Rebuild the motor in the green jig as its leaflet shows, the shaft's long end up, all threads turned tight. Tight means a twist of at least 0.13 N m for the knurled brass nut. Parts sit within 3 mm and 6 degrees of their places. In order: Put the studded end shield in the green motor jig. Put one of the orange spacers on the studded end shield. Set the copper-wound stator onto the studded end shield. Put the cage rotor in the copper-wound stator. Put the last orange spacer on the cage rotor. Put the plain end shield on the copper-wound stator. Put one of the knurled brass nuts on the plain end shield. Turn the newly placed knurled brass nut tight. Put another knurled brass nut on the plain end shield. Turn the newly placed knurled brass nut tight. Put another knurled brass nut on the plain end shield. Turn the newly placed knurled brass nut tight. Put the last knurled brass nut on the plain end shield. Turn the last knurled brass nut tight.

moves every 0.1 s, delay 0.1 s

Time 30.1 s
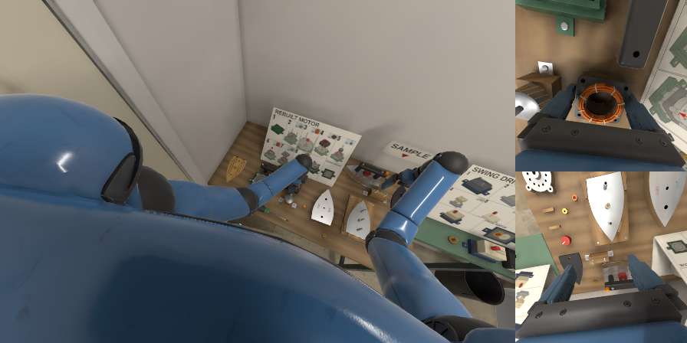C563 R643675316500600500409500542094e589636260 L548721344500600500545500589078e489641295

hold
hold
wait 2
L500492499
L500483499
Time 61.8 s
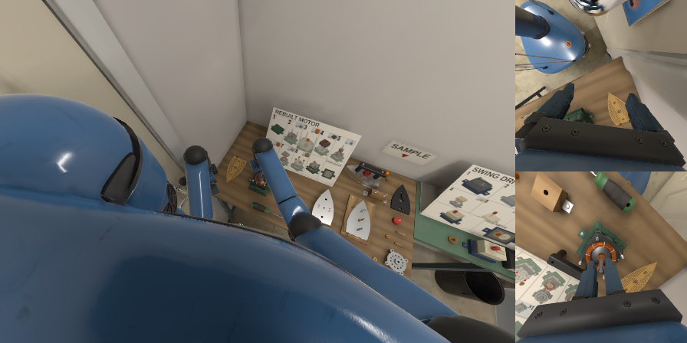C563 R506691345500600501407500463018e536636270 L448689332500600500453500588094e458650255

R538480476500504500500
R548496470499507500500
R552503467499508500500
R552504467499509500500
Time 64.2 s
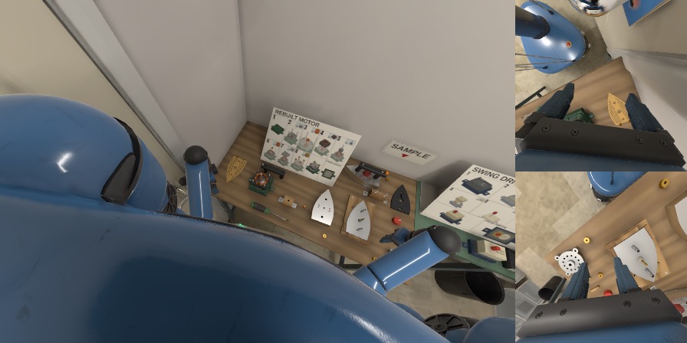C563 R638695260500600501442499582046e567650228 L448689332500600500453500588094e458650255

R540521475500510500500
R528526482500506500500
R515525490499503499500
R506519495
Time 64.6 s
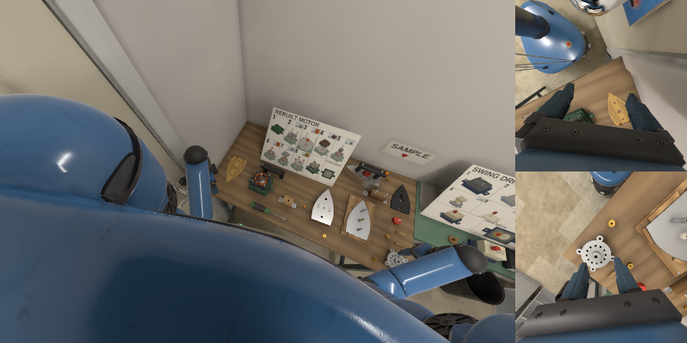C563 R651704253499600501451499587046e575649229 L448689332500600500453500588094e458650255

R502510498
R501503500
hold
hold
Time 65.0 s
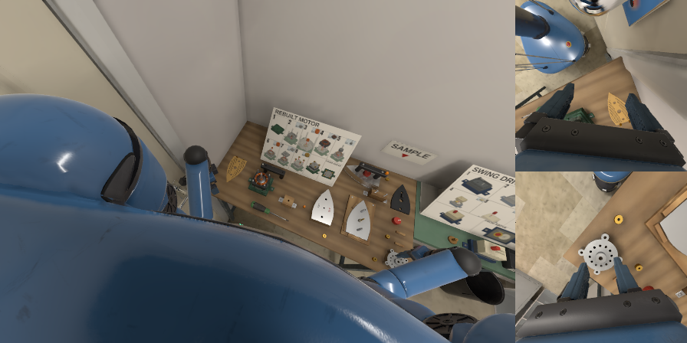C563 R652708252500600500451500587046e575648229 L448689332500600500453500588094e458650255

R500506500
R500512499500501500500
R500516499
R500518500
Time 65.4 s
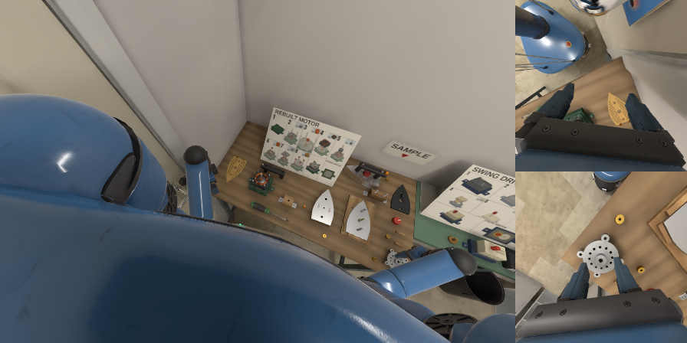C563 R652712252500600500452500588046e575648229 L448689332500600500453500588094e458650255

R500517500
R500514500
R500509500
R500505500
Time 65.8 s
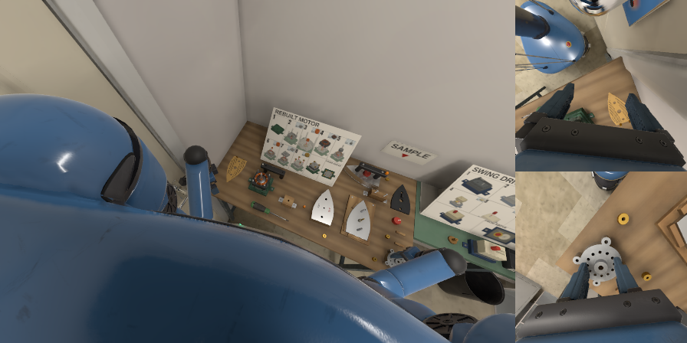C563 R652719252500600500452500588046e576648229 L448689332500600500453500588094e458650255

hold
hold
R500500500500500500465
hold
hold
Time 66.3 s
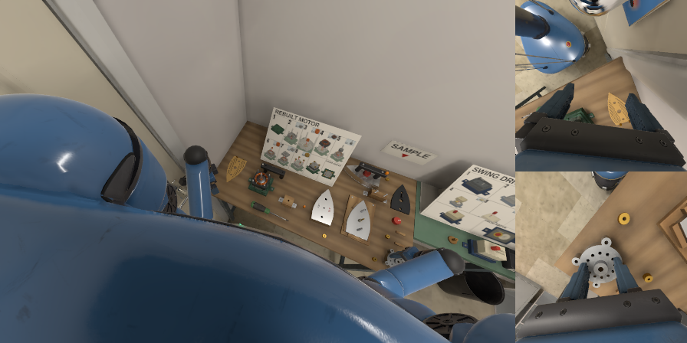C563 R652719252500600500452500588046e576648230 L448689332500600500453500588094e458650255

hold
hold
hold
hold
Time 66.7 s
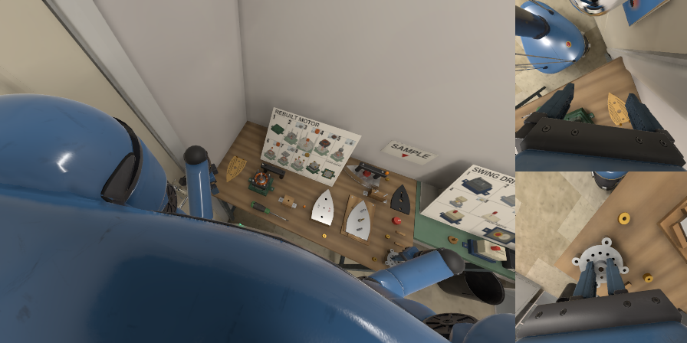C563 R652719252500600500452500588021e576648230 L448689332500600500453500588094e458650255

hold
R499490500
R499478500
R500466500
R498458501500499500500
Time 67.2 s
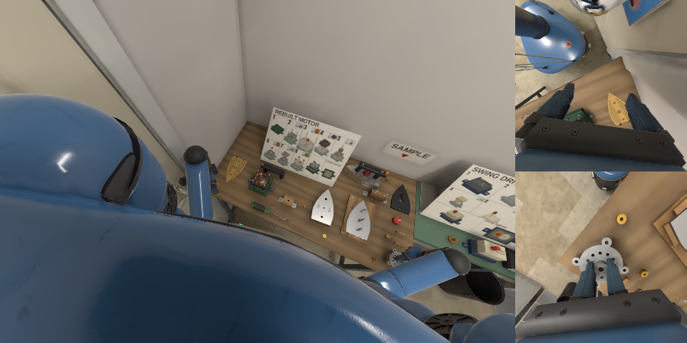C563 R652711252500600500452500588021e575648229 L448689332500600500453500588094e458650255

R488454507500496500500
R476455515500492500500
R463467523500488501500
R454480530500485501500
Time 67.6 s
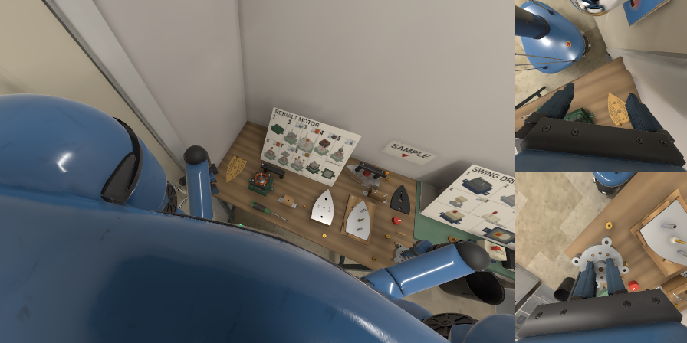C563 R642692258501600500442500581021e569650229 L448689332500600500453500588094e458650255

R449489533500483501500
R448493533500481501500
R448495533500479501500
R448496533501478501500
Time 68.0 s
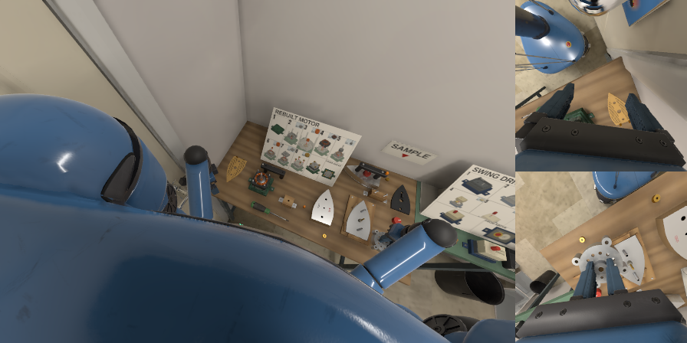C563 R620688273500600499421501562021e558651226 L448689332500600500453500588094e458650255

R448495533501477500500
R447495533500476500500
R447497533500476501500
R448498533500475501500
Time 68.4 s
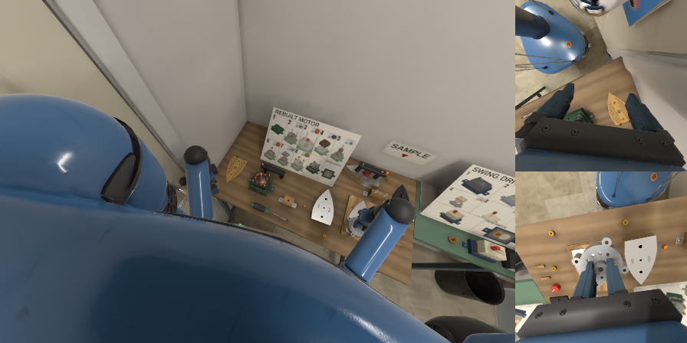C563 R597687287501600500405501531021e555651223 L448689332500600500453500588094e458650255

R448499533501475501500
R448500533501476501500
R447500534500477501500
R447499534500478501500
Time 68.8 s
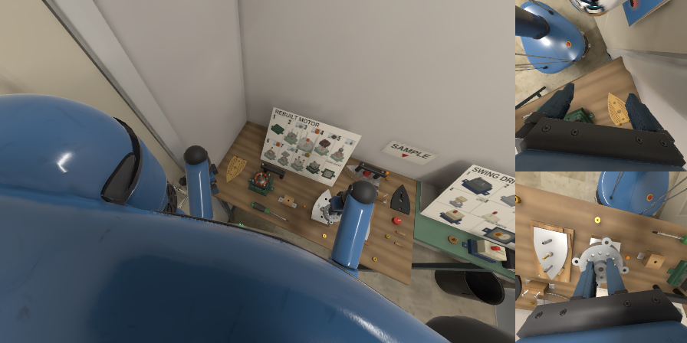C563 R574686302501600500400501494021e555651228 L448689332500600500453500588094e458650255

R448498533500480501500
R448496533500481501500
R448494534501482501500
R448493534501483501500
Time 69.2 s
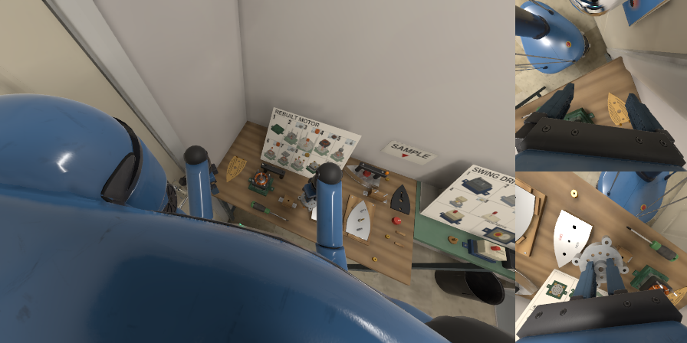C563 R551685316501600500406501466021e554649240 L448689332500600500453500588094e458650255

R448490533500484501500
R448488533500485501500
R448489533500487500500
R448490533501488500500
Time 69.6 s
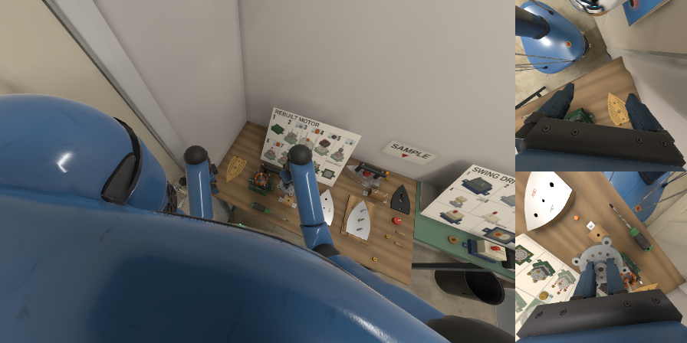C563 R526680332501600500417501444021e546644256 L448689332500600500453500588094e458650255

R447493533501489501500
R450498532500490501500
R461511525500492501500
R475522516501495501500
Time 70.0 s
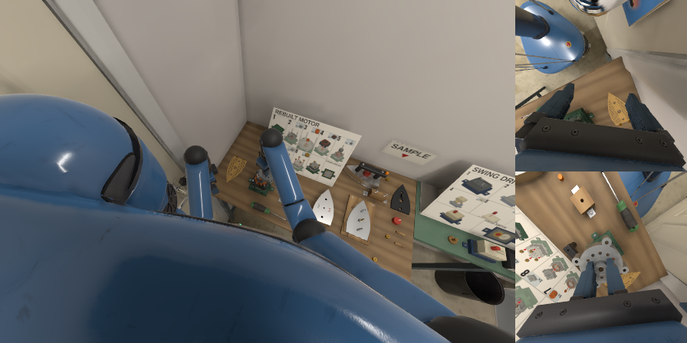C563 R508681343500600499425500434021e536636270 L448689332500600500453500588094e458650255

R488522507501497500500
R497515502501499500500
R500508500
hold
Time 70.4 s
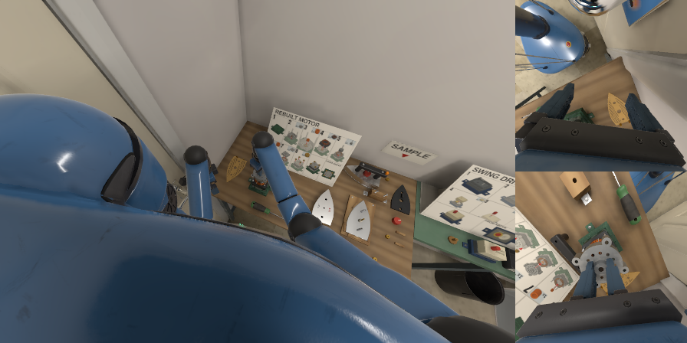C563 R505688346500600500427500432021e535635271 L448689332500600500453500588094e458650255

hold
hold
R500500500
R500501500499500500500
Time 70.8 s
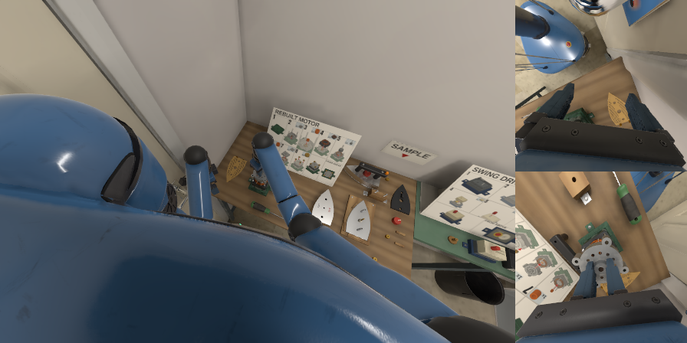C563 R505688345500600500427500432021e535635271 L448689332500600500453500588094e458650255

R500502500
R500504500
R500505500
R500505500
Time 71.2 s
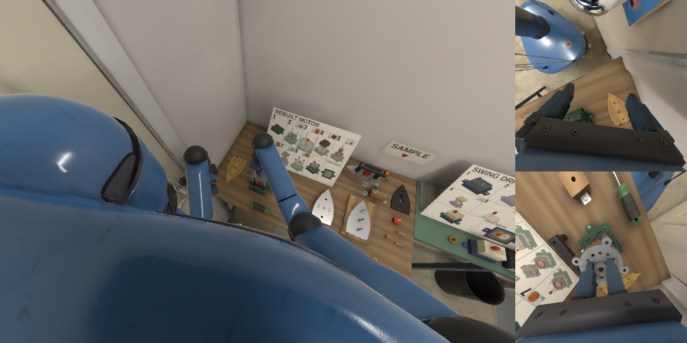C563 R505690346500600499427500432021e535634272 L448689332500600500453500588094e458650255

R500505500
R500505500
R500504500
R500504500
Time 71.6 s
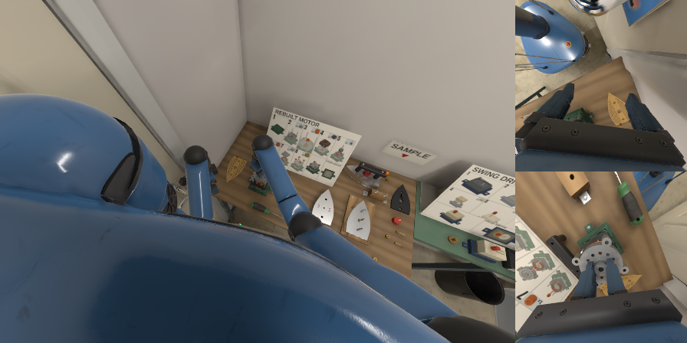C563 R505692346500600499427500432021e535634272 L448689332500600500453500588094e458650255

R500505500
R500505500
R500505500
R500505500
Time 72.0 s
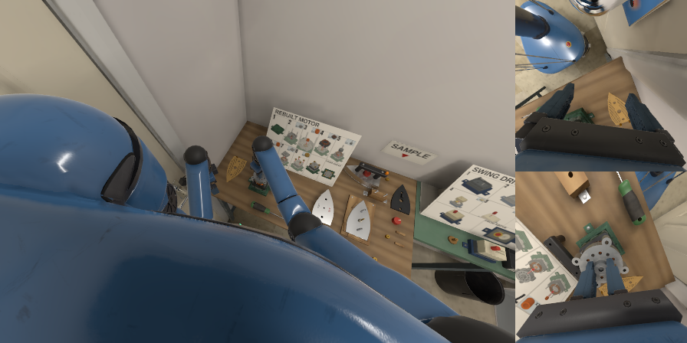C563 R505695346500600499427500432021e535634272 L448689332500600500453500588094e458650255

R500505499
R500505499
R500505500
R500505500
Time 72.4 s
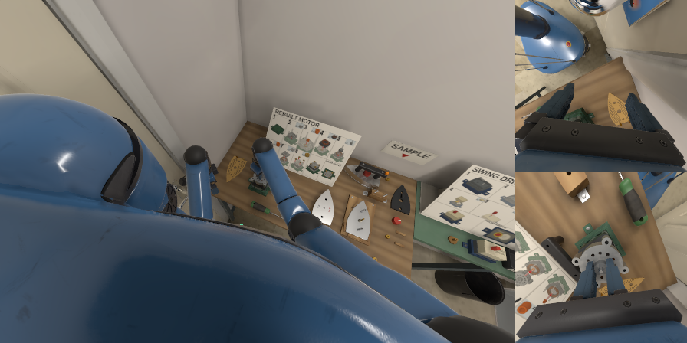C563 R505698346500600499427500432021e535634272 L448689332500600500453500588094e458650255

R500505500
R500504500
R500504500
R500505500
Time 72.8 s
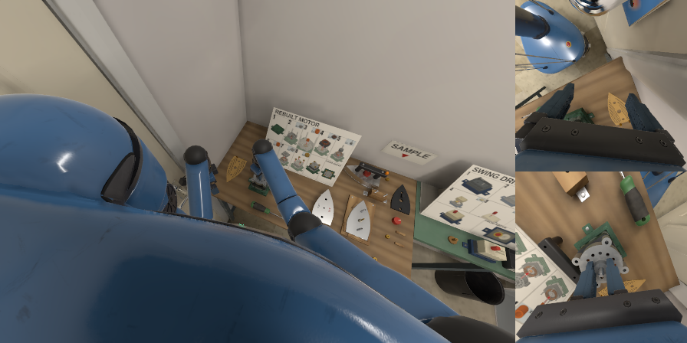C563 R505700346500600499427500432021e535634272 L448689332500600500453500588094e458650255

R500505500
R500505500
R500505499
R500505499
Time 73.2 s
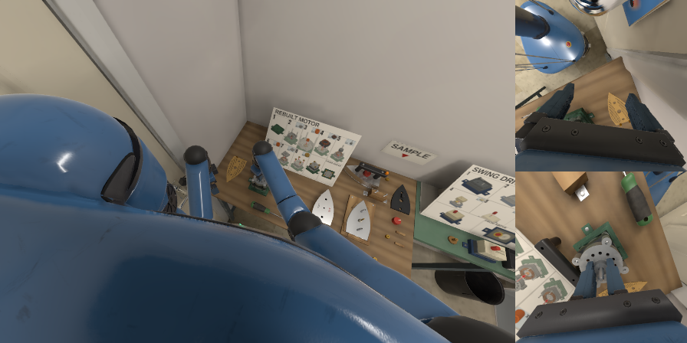C563 R505702346500600499427500432021e535634272 L448689332500600500453500588094e458650255

R500504500
hold
hold
hold
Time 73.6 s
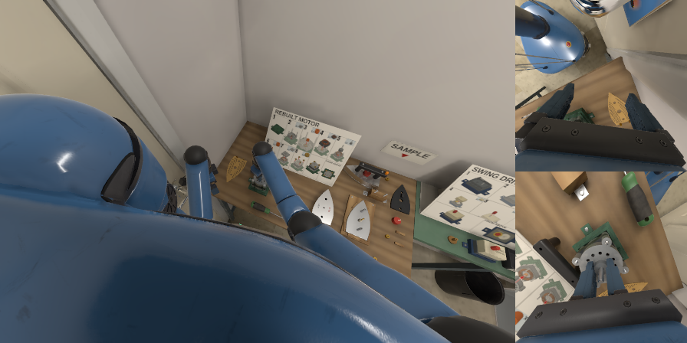C563 R505703346500600500427500432021e534634273 L448689332500600501453500588094e458650255

R500500501
hold
R500500500
hold
R500500500500500500512
hold
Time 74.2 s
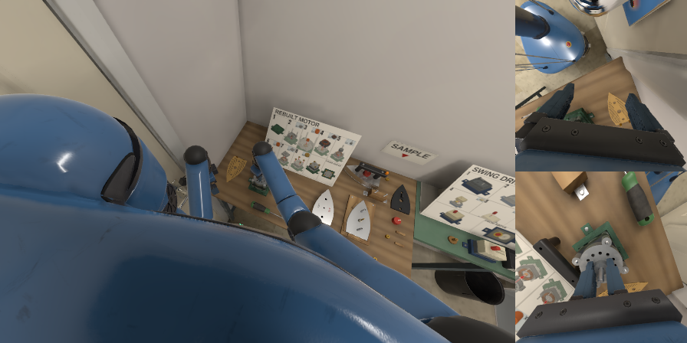C563 R505703346500600500427500432021e534634273 L448689332500600500453500588094e458650255

hold
hold
hold
hold
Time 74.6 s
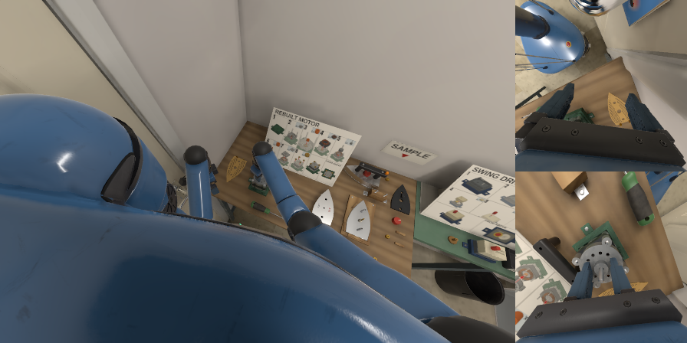C563 R505703346500600500427500432033e534634273 L448689332500600500453500588094e458650255

R500491499
R500480499
R500468499
R504460496501501500503
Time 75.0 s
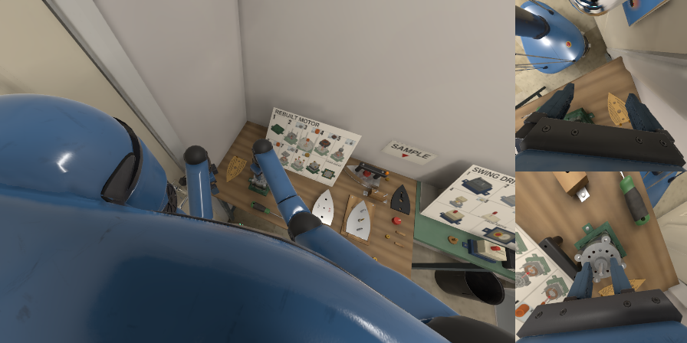C563 R505695346500600500427500432033e535634272 L448689332500600500453500588094e458650255

R519467483500503500500
R534482469499505500500
R543497461500506500500
R546506459500507500500
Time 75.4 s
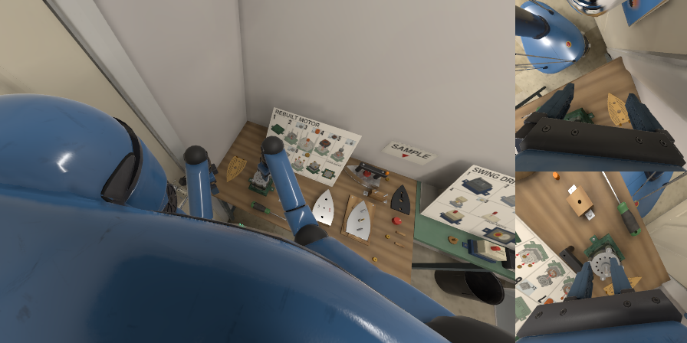C563 R518685334500600501422500437036e543643259 L448689332501600500453500588094e458650255

R546509458499508500500
R546510459499509500500
R545510459499511499500
R545510459500512499500
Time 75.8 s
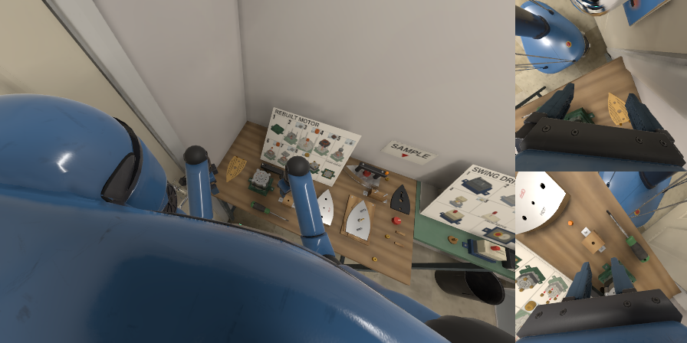C563 R540690314500600500413500450036e551649240 L448689332500600500453500588094e458650255

R546510459500513499500
R546510459499514500500
R546510459499516500500
R546510459500518499500
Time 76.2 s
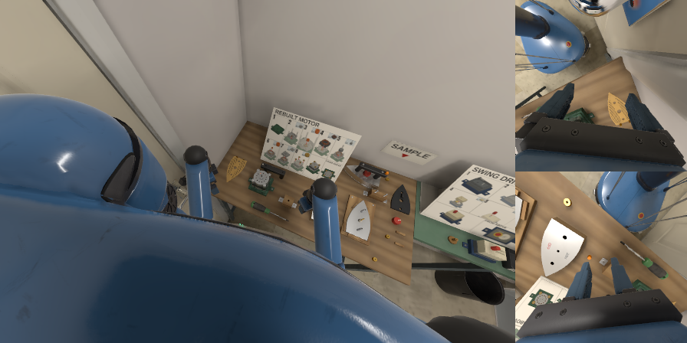C563 R557693299499600500405499468036e554651220 L448689332500600500453500588094e458650255

R544514460500520499500
R542519461499521499500
R533525469499518499500
R523529479500513499500
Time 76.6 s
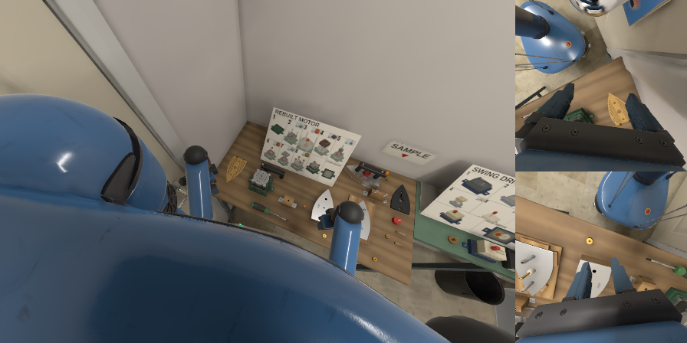C563 R575701283499600500400499497036e549650208 L448689332500600500453500588094e458650255

R513527488500507499500
R506520495500503499500
R502511499
hold
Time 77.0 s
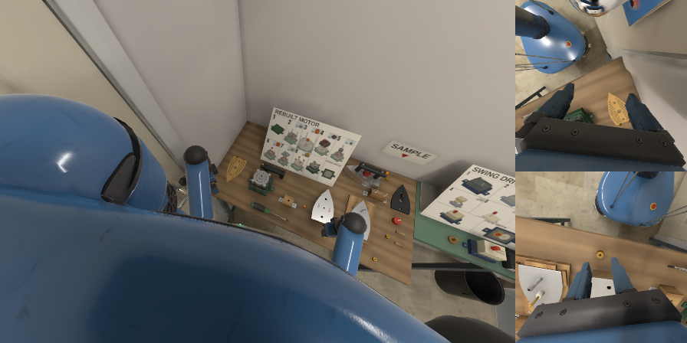C563 R578710279500600500400500504036e547649206 L448689332500600500453500588094e458650255

hold
hold
R501507499
R501514499499500500500
R501519499
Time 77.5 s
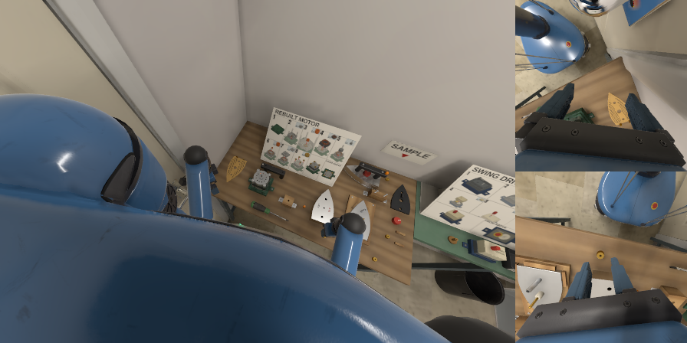C563 R579713279500600500400500504036e547649206 L448689332500600500453500588094e458650255

R500523500
R500522500
R500517500
R500511500
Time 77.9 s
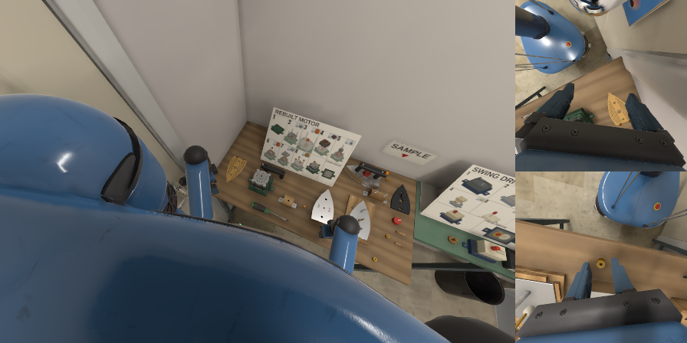C563 R579722279500600499400500504036e548649207 L448689332500600500453500588094e458650255

R500506500
hold
hold
R500500500500500500471
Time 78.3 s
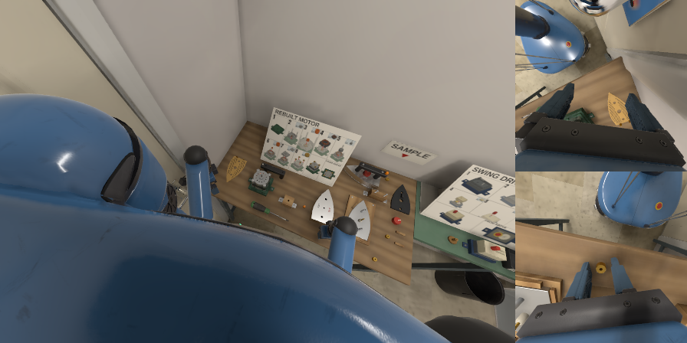C563 R579725279500600499400500504036e548649207 L448689332500600500453500588094e458650255

hold
hold
hold
hold
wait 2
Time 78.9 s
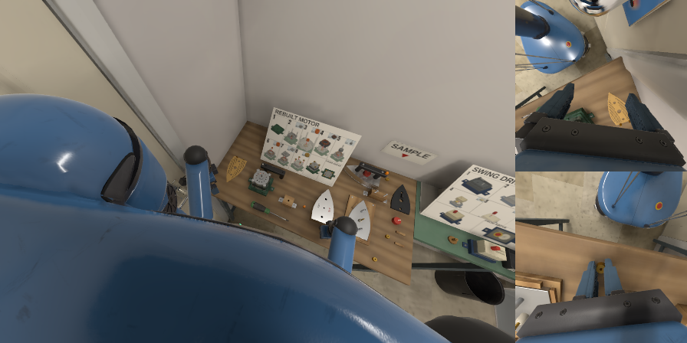C563 R579724279500600499400500504016e548649207 L448689332500600500453500588094e458650255

hold
R500490500
R500479500
R500468500
R498459501500496500500
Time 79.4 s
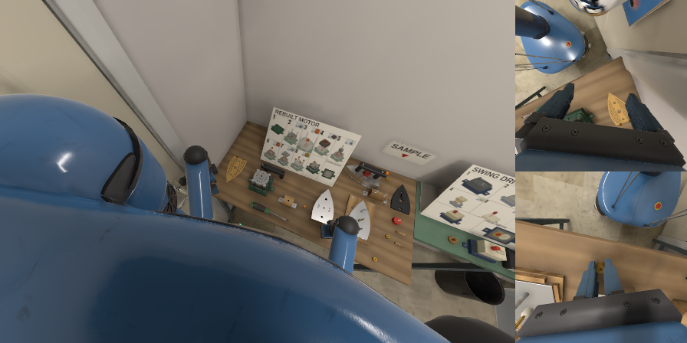C563 R579718279500600500400500504016e547649206 L448689332500600500453500588094e458650255

R490454507500479500500
R481455514500461500500
R472466521500451500500
R465478527499448501500
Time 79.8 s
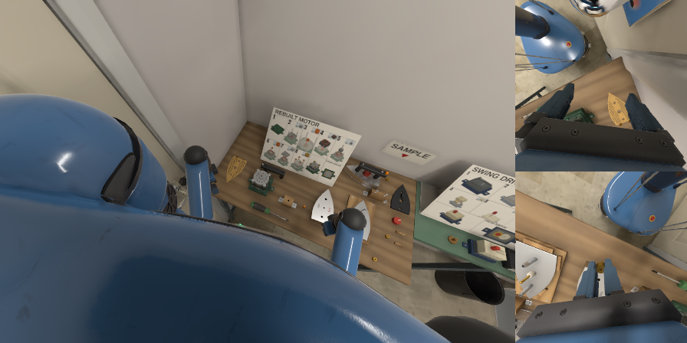C563 R573699284501600501407501464016e551650208 L448689332500600500453500588094e458650255

R460486530499447501500
R458490532500447501500
R456492533500448501500
R454492534500448500500
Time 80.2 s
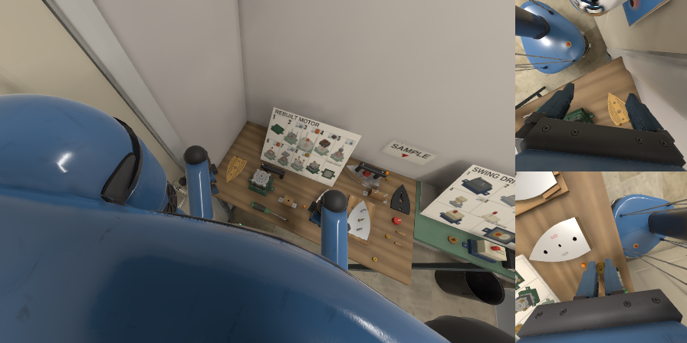C563 R555693297500600500461500408016e554651220 L448689332500600500453500588094e458650255

R453492535500447500500
R452492535500448501500
R451491536500449501500
R451491536500450501500
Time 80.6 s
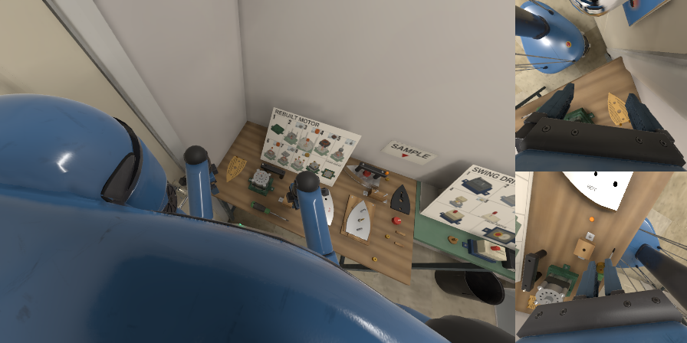C563 R535690312501600500538500408016e551650239 L448689332500600500453500588094e458650255

R452491536500451501500
R452491536500452501500
R451491536501453501500
R451493536501454501500
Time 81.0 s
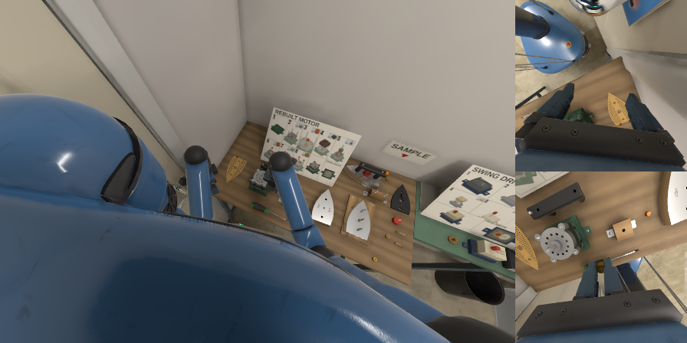C563 R514686328500600499591499458016e540643257 L448689332500600500453500588094e458650255

R454503534500455500500
R461515530500458500500
R477525518501473501500
R492529506501489501500
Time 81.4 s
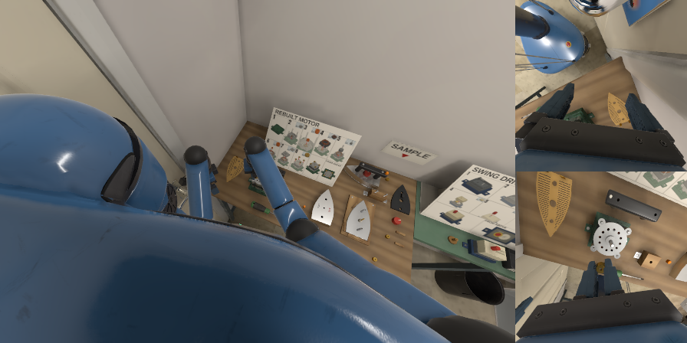C563 R495691341501600499598499522016e531634270 L449689332500600500453500588094e459650254

R499524500501497501500
R501516499
R501508499
hold
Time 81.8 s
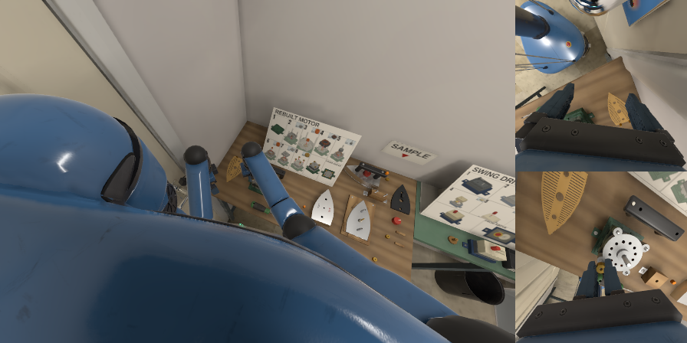C563 R495699342500600500597500525016e531634270 L448689332500600500453500588094e458650255

hold
hold
R500501501
R499503501
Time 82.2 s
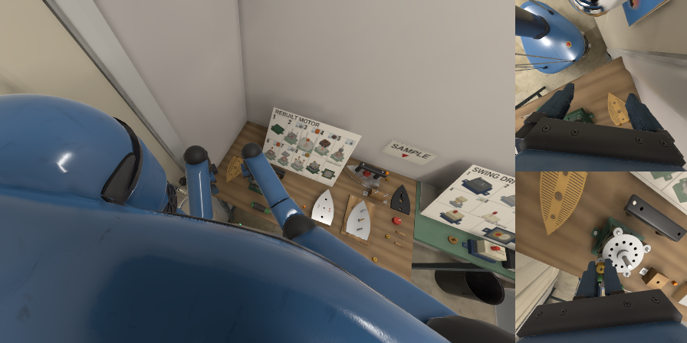C563 R495699342500600500597500524016e531634270 L448689332500600500453500588094e458650255

R499504501
R500503500
R500503500
R500504500
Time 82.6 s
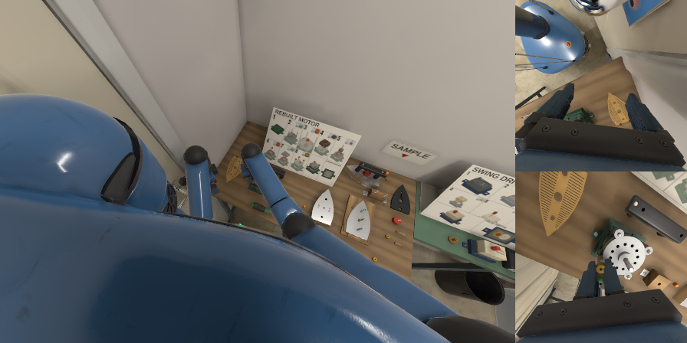C563 R495700342500600500597500524016e530634271 L448689332500600500453500588094e458650255

R500503500
R500503500
R500503500
hold
